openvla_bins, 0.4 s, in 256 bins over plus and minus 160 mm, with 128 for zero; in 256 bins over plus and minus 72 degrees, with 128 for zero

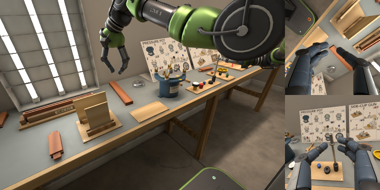R 505 -227 858, -61 -28 74, 78 -33 52, 23, tips 0 -20 145, 12 20 146, -12 19 146. L -105 -104 557, 3 87 50, -97 -10 24, 19, tips 0 18 145, 12 -18 147, -12 -17 147. Base. Camera 428, -4 -87 -50

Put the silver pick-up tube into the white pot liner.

120 124 138 128 128 128 24 128 134 126 128 124 126 128 123 126 128 128 128 128 128 128 38 128 128 128 128 128 128 128 128 128 128 128 128
